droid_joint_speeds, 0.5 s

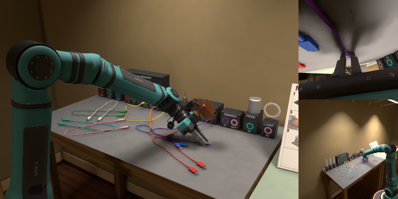R joints -7 5 115 -54 52 96, 739 -57 17, 38 -59 -71, 84 54 0, 14. Camera 23 -783 561, 50 80 -34, 84 -54 -3

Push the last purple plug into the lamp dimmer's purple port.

[0.00, -0.04, -0.06, 0.05, 0.03, -0.12, 1.00]
